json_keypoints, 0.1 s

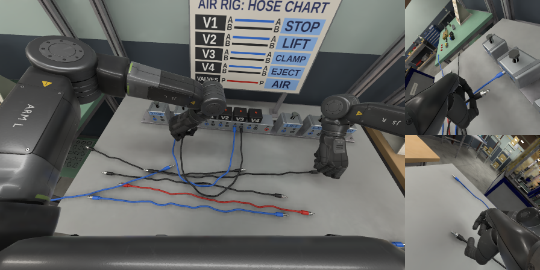R 289 -420 918, 0 0 -100, -100 -5 0, 10, tips 17 30 106, 18 65 108, 6 44 74, -10 40 66, -21 39 59. L 402 67 951, -2 -4 -100, -7 -100 4, 0, tips 18 -38 106, 19 -53 107, 7 -45 62, -10 -42 56, -22 -41 51. Base. Head 0 54. Camera 69 -2 1427, 58 0 -82, 0 -100 0
{"right": {"points": [289.3, -419.9, 1038.0, 304.3, -419.1, 918.0, 274.6, -420.5, 918.0], "thumb": [17.4, 29.6, 106.4], "index": [17.5, 64.9, 107.5], "middle": [6.3, 43.7, 73.8], "ring": [-9.6, 39.9, 66.3], "little": [-21.0, 39.3, 59.4]}, "left": {"points": [405.1, 71.8, 1070.5, 401.7, 57.4, 951.0, 403.2, 77.4, 950.2], "thumb": [18.1, -37.6, 106.0], "index": [19.0, -53.4, 107.2], "middle": [6.7, -45.0, 62.2], "ring": [-10.1, -42.3, 56.2], "little": [-21.8, -41.4, 51.4]}, "base": [0.0, 0.0, 0.000], "head": [-0.001, 0.944]}

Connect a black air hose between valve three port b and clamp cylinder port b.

{"right": {"points": [290.2, -420.3, 1037.9, 305.3, -419.4, 917.9, 275.4, -420.9, 917.9], "thumb": [17.4, 29.5, 106.4], "index": [17.3, 65.2, 107.7], "middle": [6.4, 43.9, 74.5], "little": [-21.5, 39.4, 58.6]}, "left": {"points": [433.8, 82.5, 1042.3, 429.2, 66.6, 923.0, 430.2, 86.5, 922.0], "thumb": [21.1, -60.6, 89.9], "index": [24.0, -32.6, 91.8], "ring": [-10.6, -41.8, 56.6], "little": [-21.1, -40.6, 52.0]}, "base": [0.0, 0.1, 0.000], "head": [-0.003, 0.943]}
